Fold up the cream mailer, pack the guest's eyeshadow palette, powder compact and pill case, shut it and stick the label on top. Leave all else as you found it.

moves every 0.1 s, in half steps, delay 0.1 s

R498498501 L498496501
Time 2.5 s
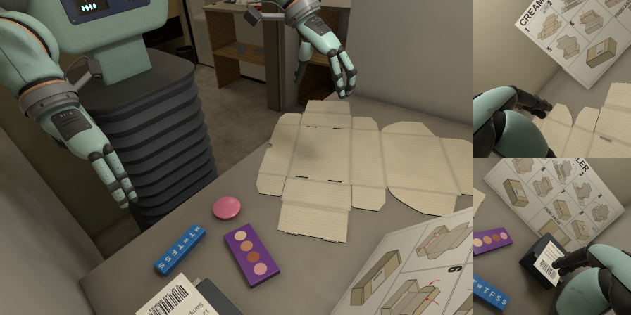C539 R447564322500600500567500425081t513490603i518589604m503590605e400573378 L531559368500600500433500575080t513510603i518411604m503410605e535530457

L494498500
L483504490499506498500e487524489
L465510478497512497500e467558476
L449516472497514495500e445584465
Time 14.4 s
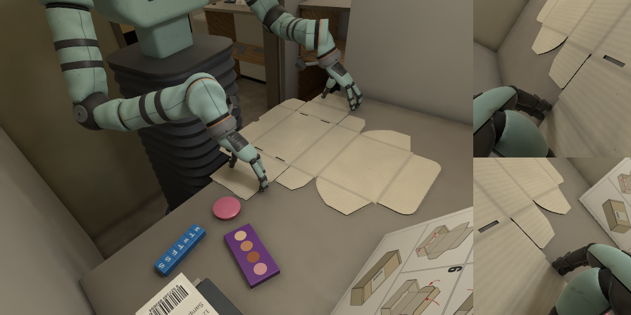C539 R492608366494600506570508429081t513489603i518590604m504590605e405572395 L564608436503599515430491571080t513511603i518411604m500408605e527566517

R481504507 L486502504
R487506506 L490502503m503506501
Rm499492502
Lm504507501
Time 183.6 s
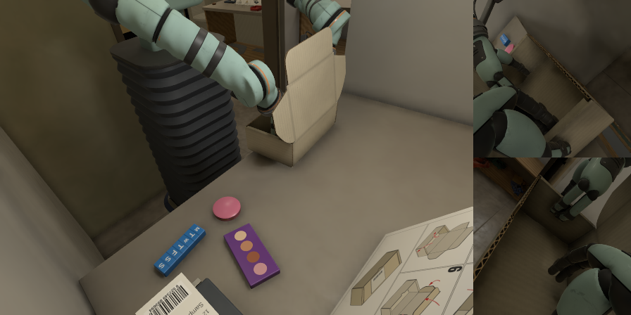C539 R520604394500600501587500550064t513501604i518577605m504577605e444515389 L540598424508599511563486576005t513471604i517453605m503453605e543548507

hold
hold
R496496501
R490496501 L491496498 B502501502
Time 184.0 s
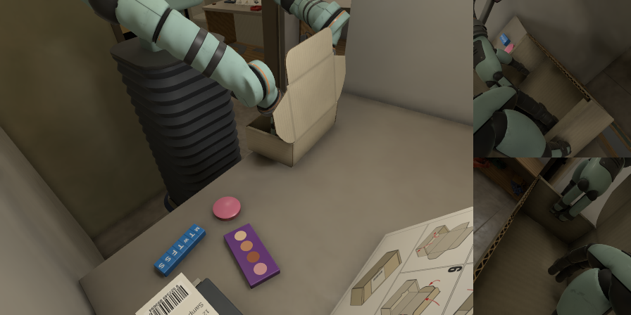C539 R520604394500600501587500550064t513501604i518577605m504577605e444515389 L540598424509599511563486576005t513471604i517453605m503453605e543549507

R481496499499502498500 L483496498500502500500 B504502504
R477498498499504498500 L478498496 B506504506
R470498496500504500500 L473498493500504500500 B508505508
R466498497501504502500 L469498492 B509506510
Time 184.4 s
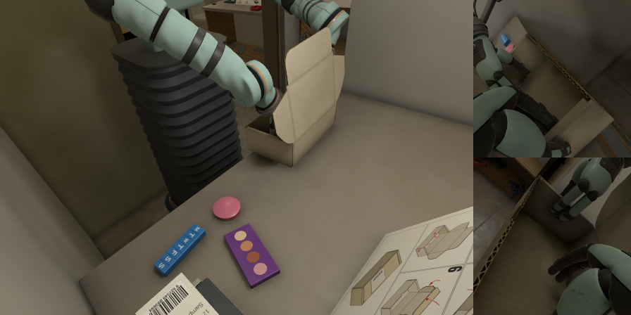C539 R520604394501600500587499549064t513501604i518577605m504577605e445513385 L539598423509599511563486576005t513471604i517453605m503453605e544549507

R460498496501504502500 L464498491500504500500 B510507512
R453496496500504500500 L461496492500506500500 B512507513
R451496495500506500500 L459496492500506500500 B512507514
R452498492500506500500 L456496491500506500500 B512508514
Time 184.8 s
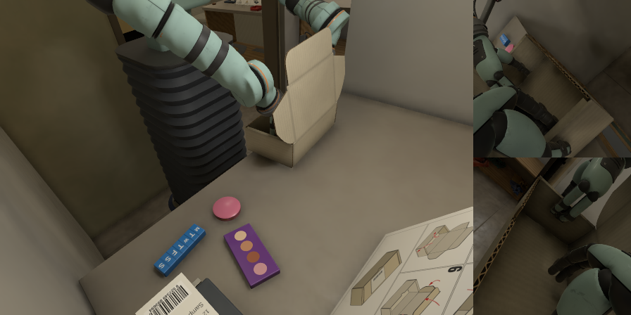C539 R520604394500600500587500549064t513501604i518577605m504577605e448508378 L540598423509599511563486576005t513471604i517453605m503453605e548550507

R453498494500504500500 L456496491500506500500 B512508514
R453496496500504500500 L461496492500504500500e485510483 B512508513
R458496497501506502500 L465496493500504500500 B511507512
R464496497 L467498492500504500500 B510506511
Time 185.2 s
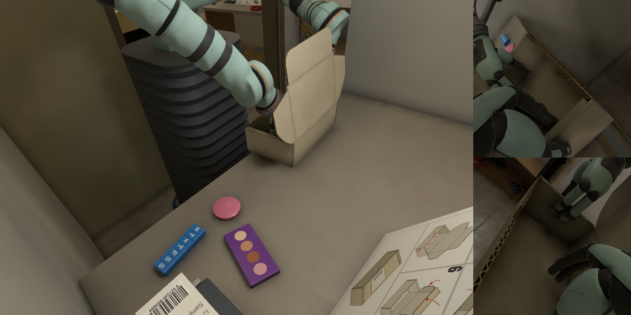C539 R520604394500600500587500549064t513501604i518577605m504577605e453505373 L540598423509599511563486576005t513471604i517453605m503453605e550552507

R468498496500502500500 L472498495500504500500 B508505509
R474498497500502500500 L476496496 B506504507
R481496499500502500500 L483496498500502500500 B504503505
L490496501 B502501502
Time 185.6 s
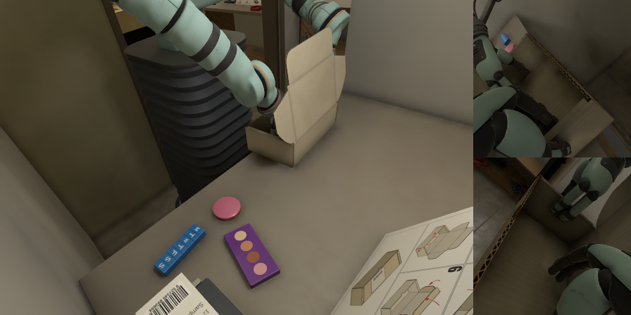C539 R520604394500600500587500550064t513501604i518577605m504577605e455504370 L540598423509599511563486576005t513471604i517453605m503453605e552553508

hold
L498496501
hold
R498498501
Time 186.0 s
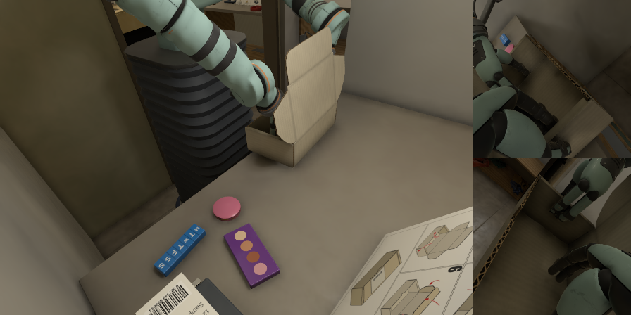C539 R520604394500600500587500550064t513501604i518577605m504577605e455504370 L539598423509599511563486576005t513471604i517453605m503453605e552553507

hold
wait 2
R499494502 L499496502
Re501500498 L499494502e506506498
Re503502495 Le512514497
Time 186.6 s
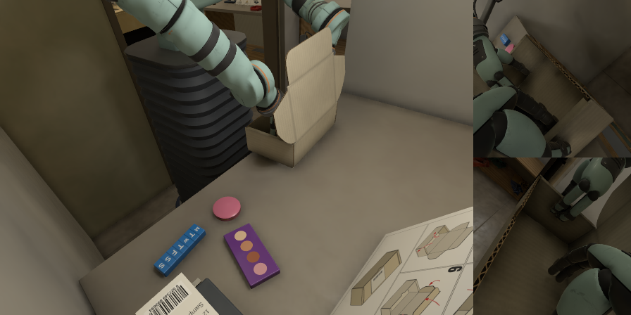C539 R520603394500600500587500550064t513501604i518577605m504577605e455504370 L540598423509599511563486576005t513471604i517453605m503453605e553553507

R498500501e503504495 L498498501e514518496
Re503502495 L500498500e511514495
Le505508497
hold
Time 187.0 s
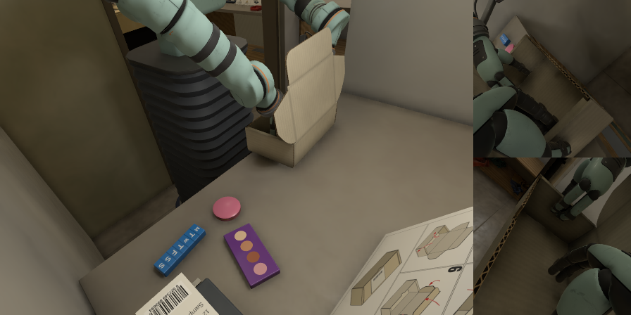C539 R520604394500600500587500550064t513501604i518577605m504577605e455504369 L540599423509599511563486576005t513471604i517453605m503453605e555557507

hold
hold
hold
hold
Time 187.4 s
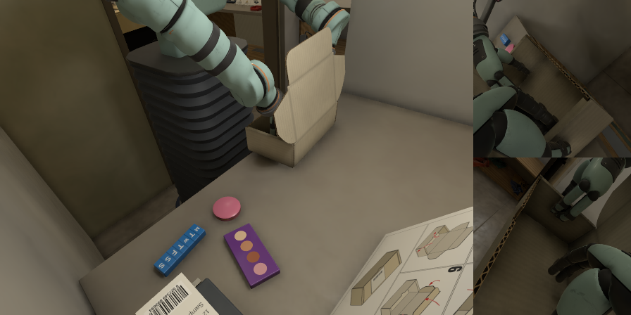C539 R520604394500600500587500550064t513501604i518577605m504577605e455504369 L540598423509599511563486576005t513471604i517453605m503453605e555557507

R510498491 L497498497
R518496483498498501500 L496498493
R509496481498498499500 L496496486
R499496480497500497500 L497496480
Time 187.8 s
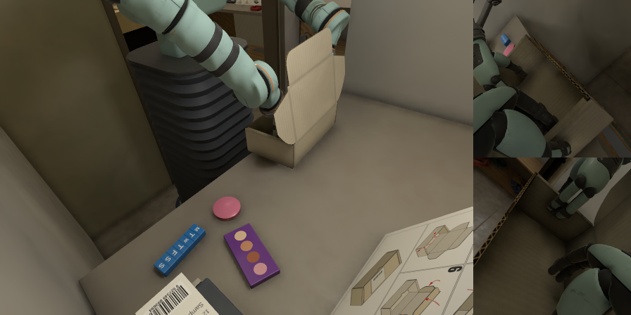C539 R522603391500600499586500551064t513501604i518577605m504577605e456505369 L539598422509599511563486576005t513471604i517453605m503453605e554556505

R493498473495500497500 L493496475
R492498469495500497500 L492496469
R493496467495500497500 L493496465
R492496463493500496500 L494498462
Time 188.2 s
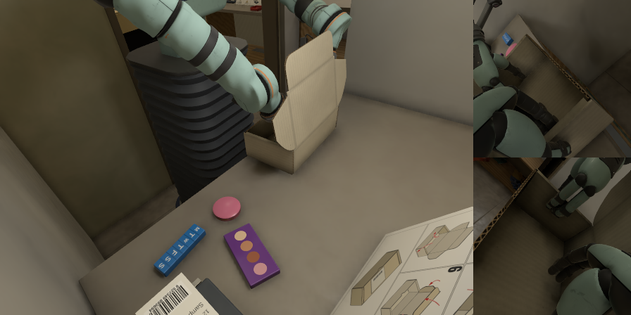C539 R521603385502600496586500550064t513501604i518577605m504577605e452506367 L538598416509599511563486576005t513471604i517453605m503453605e553555498

R492498461493500496500 L493498460
R492498463495500497500 L492496463
R493496465495500497500 L493496465
R494498469495500497500 L494496469
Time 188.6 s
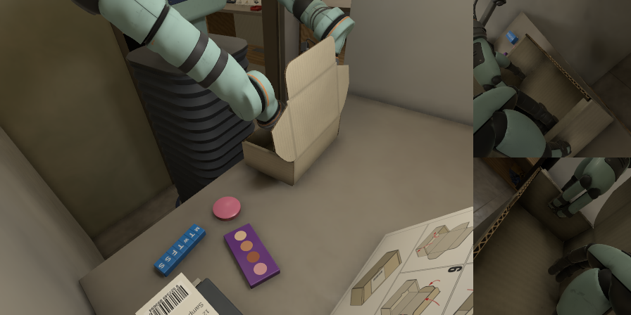C539 R520603375505600492586500551064t513501604i518577605m504577605e448507365 L537598407509599511563486576005t513471604i517453605m503453605e549553490

R495498472495500497500 L495496472
R495496481495500497500 L494496479
R497496488 L496496486
R498500492498500499500 L498496494
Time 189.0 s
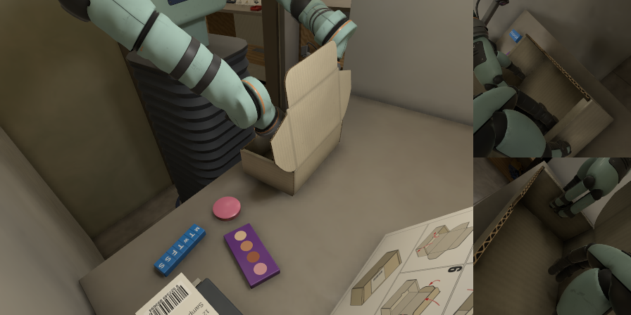C539 R519604369507599489586500551064t513501604i518577605m504577605e445508365 L536598400509599511563486576005t513471604i517453605m503453605e547551484

R499512498 L499496498
R501522502
R499528502
R499526502
